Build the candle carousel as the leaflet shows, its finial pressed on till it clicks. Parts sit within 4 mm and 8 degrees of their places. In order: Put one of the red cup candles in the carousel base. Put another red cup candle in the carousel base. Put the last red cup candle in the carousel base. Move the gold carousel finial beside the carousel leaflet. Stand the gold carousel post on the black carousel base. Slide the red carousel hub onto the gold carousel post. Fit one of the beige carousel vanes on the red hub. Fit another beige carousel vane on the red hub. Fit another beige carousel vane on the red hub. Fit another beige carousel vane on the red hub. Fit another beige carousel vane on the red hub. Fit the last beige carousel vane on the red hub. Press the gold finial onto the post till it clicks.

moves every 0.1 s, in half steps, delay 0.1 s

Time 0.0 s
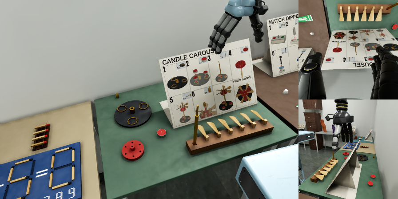C540 R579586432500600501402500479152t500408676i530590678m500590678r470590678e608446345

hold
Ri500503499r500503499
Ri500513494r500513494
Ri500520490r500520490
Ri500528482r500528482
Ri500522485r500522485
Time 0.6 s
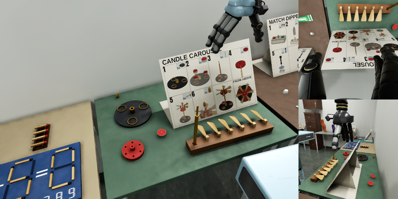C540 R579586432500600501402500479152t500408676i530605672m500590678r470605672e608446345

Ri500515489r500515489
Ri500508494r500508494
hold
hold
R498500504t500504500m500497500
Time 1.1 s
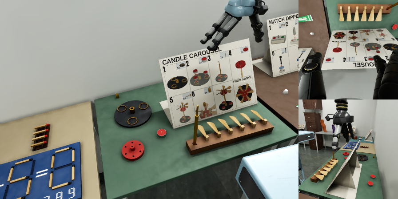C540 R579586432500600501402500479152t500407676i530624658m500590678r470624658e608446345

R495500512t500507500m500493500
R488494525t500510500m500490500
R480486539t500511500m500489500
R471476554t500510499m500490499
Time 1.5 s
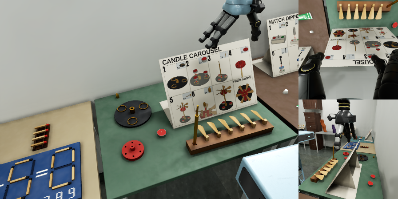C540 R577585436500600500402500479142t500416676i530624658m500581679r470624658e608447347

R464468570t500508499m500490499
R457466578t500507499m500489499
R451466579t500506500m500489500
R445472579t500507500m500489500
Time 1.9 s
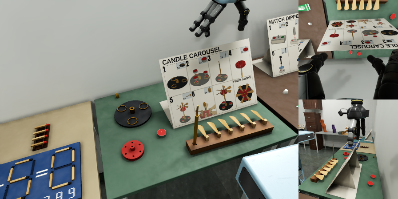C540 R567577453500600500402500479117t500426676i530624658m500566678r470624658e604454358

R441482579502498500500t500507500m500489500
R437500572508492502500t500508500m500488500
R434518564516484505500t500509500m500488500
R437538550520478505500t500509500m500488500
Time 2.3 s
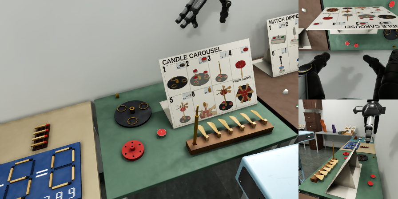C540 R554576469498600505404500474095t500434676i530624658m500553678r470624658e599462369

R439558540520478505500t500509500m500488500
R446574529516484505500t500509500m500488500
R453586517t500509500m500489500
R463592510504496502500t500509500m500495500
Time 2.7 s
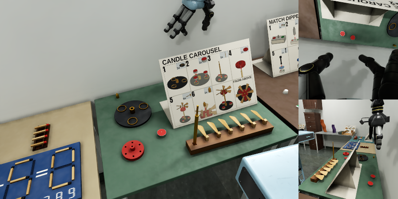C540 R542591476495599513407500463072t500444676i530624658m500539678r470624658e594469377

R468596504t500510500m500496500
R476598501t500511500
R478600497t500512500
R482602495t500507500m500499500
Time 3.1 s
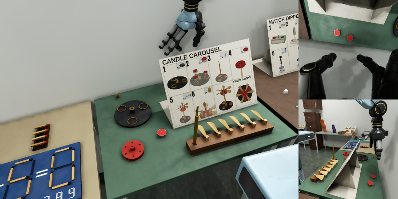C540 R537609477494599514408500462059t500453676i530624658m500536678r470624658e590477383

R486602495t500507499i500499500m500487498r500499500
R490600493t500501500i500501499m500499500r500501499
R494598494t500504500
R494586496i500505496m500506501r500505496
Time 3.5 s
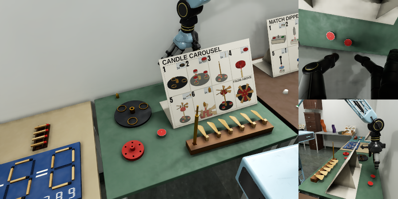C540 R534634476494599514408500462049t500460676i530621660m500532677r470621660e584490393

R498572498
R500552498i500502498r500502498
R500532498
R500516498
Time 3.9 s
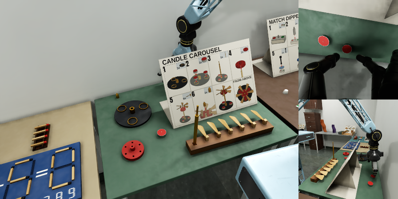C540 R533646476494599514408500462049t500462676i530625657m500535678r470625657e582496396

hold
hold
hold
R502502500
R504508498
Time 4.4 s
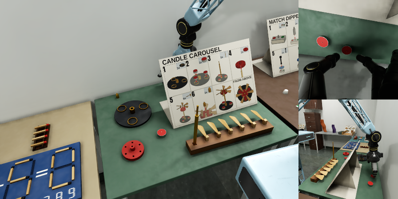C540 R533647476494599514408500462049t500462676i530624657m500535678r470624657e582497397

R506514498
R506516498
R504520498
R504524498t500502500m500499500
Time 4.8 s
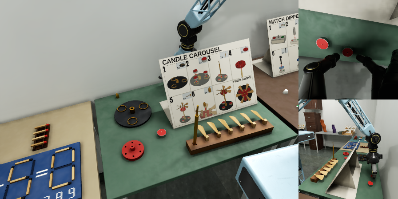C540 R535650476494599514408500462049t500462676i530624657m500535678r470624657e582499398

R502526500t500505500m500495500
R500522500t500509500m500492500
R498516500t500503500m500498500
R500508500t500504499i500498501m500495499r500498501
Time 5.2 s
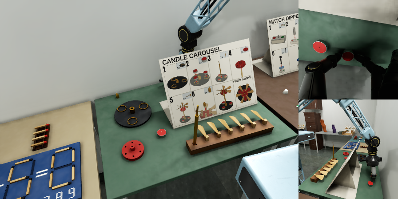C540 R535655476494599514408500462037t500468676i530624657m500529678r470624657e581503399

Rt500501500i500500499m500499500r500500499
R500500500t500505500i500501499m500496500r500501499
Rm500496500
R500500500t500501500m500499500
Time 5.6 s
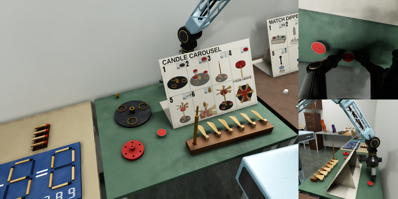C540 R535656476494599514408500462034t500470676i530625656m500528678r470625656e581503399

Rt500504499i500496503m500492498r500496503
Rt500508497i500493506m500485495r500493506
Rt500511496i500493506m500482494r500493506
Ri500492506r500492506
Rt500512497i500492506m500482495r500492506
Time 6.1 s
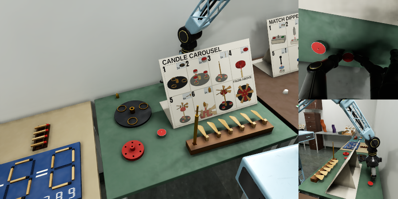C540 R535656476494599514408500462032t500471675i530619662m500527677r470619662e581503399

Ri500492506r500492506
Ri500492505r500492505
R500498500i500492505r500492505
R500486500i500492505r500492505
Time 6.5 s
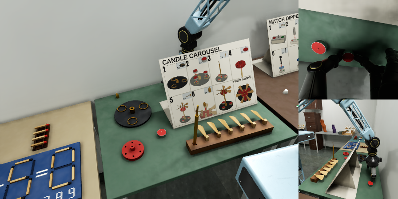C540 R535656476494599514408500462032t500471676i530611668m500527678r470611668e581503399

R496472498i500492505r500492505
R475462486i500492504m500482494r500492504
R448460473i500492504r500492504
R416464459
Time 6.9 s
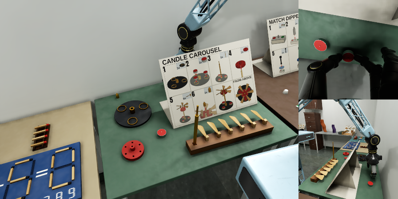C540 R531650474494599514408500462032t500471676i530600674m500527678r470600674e578498396

R395472447
R383484441
R380494436496500498500
R382500433
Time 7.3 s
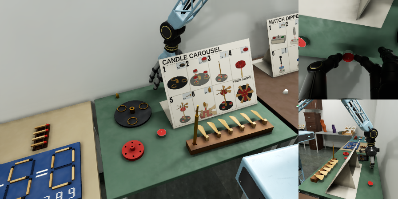C540 R508645462494599514408500462032t500471676i530596676m500527678r470596676e563495390

R384502433496500500500
R386504431
R388508429
R388508425500500500500
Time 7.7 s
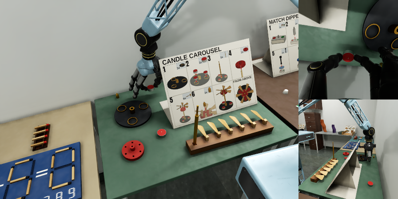C540 R483645448495599512408500462032t500471676i530596676m500527678r470596676e546497383

R391508423
R400508426
R416508433
R443506450
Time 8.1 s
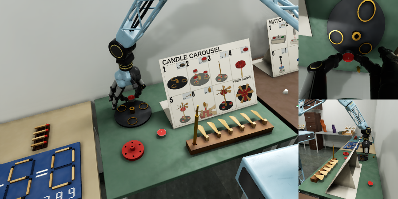C540 R462647434495599511407500462032t500471676i530596676m500527678r470596676e534500377

R466504470
R487502487
hold
hold
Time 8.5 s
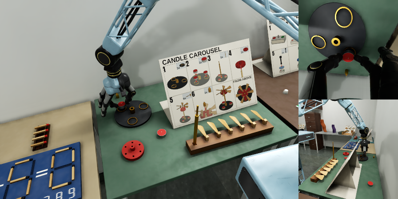C540 R453648426495599512407500462032t500471676i530596676m500527678r470596676e528501373

hold
hold
R500500500
R496502500
R492504500
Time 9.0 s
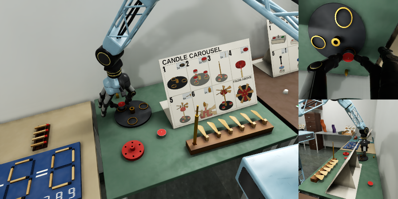C540 R453648426495599511408499462032t500471676i530596676m500527678r470596676e528501373

R494508500
R500510500
R502512500
R502510500
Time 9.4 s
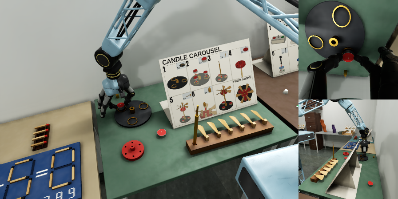C540 R452650426495599511408500462032t500471676i530596676m500527678r470596676e527503373

R500510500
R500510500
hold
R500502500
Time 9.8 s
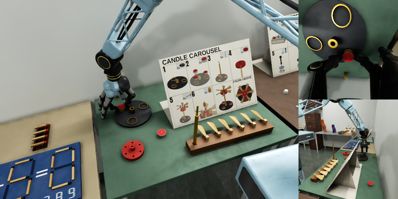C540 R452653426495599511408500462032t500471676i530596676m500527678r470596676e526504374

hold
hold
Rt500507498i500499500m500489497r500499500
R500498500t500501500i500499500m500498500r500499500
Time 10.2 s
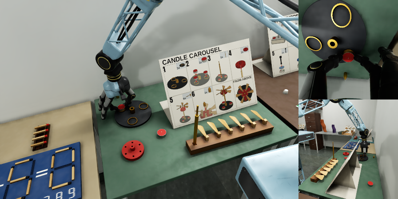C540 R452653426495599512408499462032t500471676i530596676m500527678r470596676e526504374

Rt500499500i500501500m500501500r500501500
Ri500501500r500501500
Rt500499500
Rt500499500m500501500
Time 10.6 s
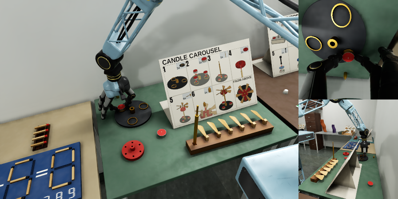C540 R452652426495599512408499462036t500470676i530596676m500529678r470596676e526504374

R502498498t500496500m500504500
R502490498t500494500i500513493m500505500r500513493
R502480500t500499500i500517490m500500499r500517490
R506470506t500498500i500519489m500502500r500519489
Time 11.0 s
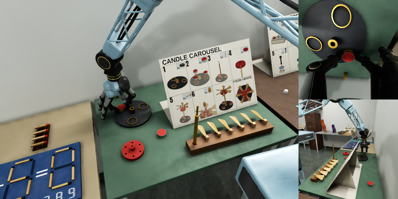C540 R453651426495599512408499462043t500466676i530601673m500532678r470601673e527503373

R511466515t500497500i500516489m500503500r500516489
R534472534498500498500i500512490r500512490
R563480554496500498500
R590490570490500495500i500505496r500505496
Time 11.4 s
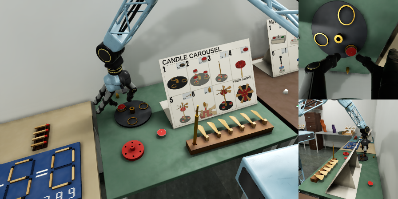C540 R456645430495599511408500462047t500464676i530620662m500534678r470620662e531500374

R606496573484500493500
R614502569484500493500
R616504565490500495500i500505496r500505496
R619506559
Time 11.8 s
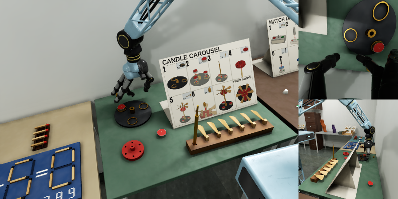C540 R478644444499600503408500461049t500463676i530622660m500535678r470622660e546501385

R621506556498502500500i500502498r500502498
R623506554
R623506554
R623504552
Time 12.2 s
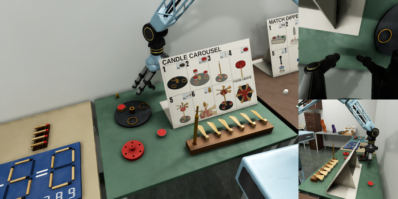C540 R504646456500600501407500462049t500463676i530624657m500535678r470624657e562500392

R623504550
R623502552
R623500552
R615498547
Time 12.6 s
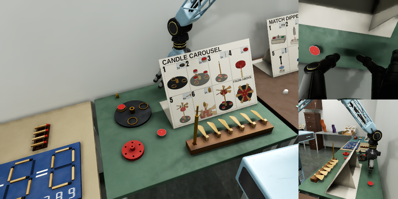C540 R534647469500600501407500462049t500463676i530624657m500535678r470624657e583499398

R603494544
R576494535
R549498523
R523500511
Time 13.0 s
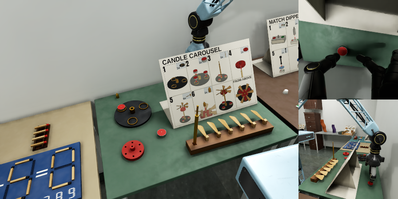C540 R553646476500600500407500462049t500463676i530624657m500535678r470624657e592500399

hold
hold
hold
R502510500
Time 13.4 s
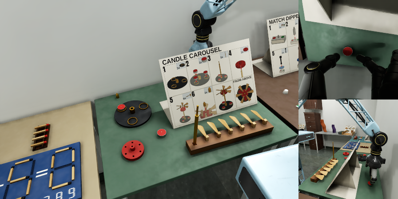C540 R556646478500600501407500462049t500463676i530624657m500535678r470624657e594500400

R504522498
R502530498
R500532498t500503500m500498500
R502530498t500506500m500495500
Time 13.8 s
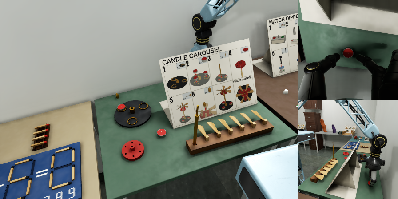C540 R556650478500600500407500462049t500463676i530624657m500535678r470624657e594503401

R502528500t500509500m500491500
R500518500t500506500m500495500
R500510500t500506500m500495500
Rt500502499m500497499
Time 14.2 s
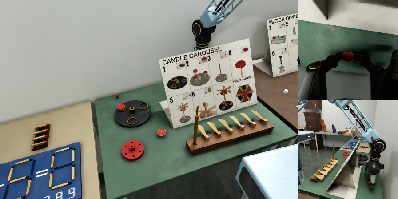C540 R556656478500600500407500462036t500469676i530624657m500529678r470624657e593506403

R500502498t500506498i500496503m500490497r500496503
Rt500510497i500493506m500483495r500493506
Rt500512496i500493506m500482494r500493506
R500498500i500492506r500492506
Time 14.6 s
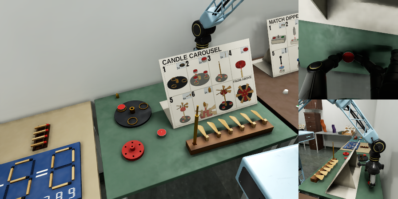C540 R556656477500600501407500462033t500471676i530620661m500527678r470620661e593507403

R500488500i500492506r500492506
R498476500i500492506m500482495r500492506
R482470493i500492505r500492505
R461470484i500492505r500492505
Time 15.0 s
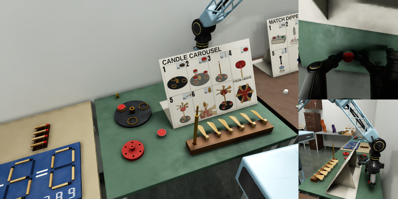C540 R556653477500600501407500462032t500471675i530611668m500527678r470611668e593504401

R428474469500502500500i500492505m500482494r500492505
R404480458500508500500i500492505r500492505
R395488451498522500500
R393490451498536500500
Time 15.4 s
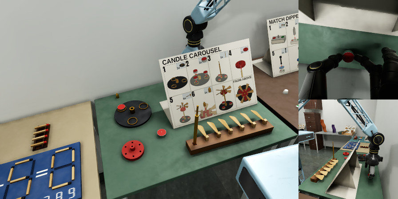C540 R542648471500600501406500465032t500471675i530603673m500527678r470603673e585500399

R395492447500544500500
R397494446500548500500
R399496444500548500500
R399496442500548500500
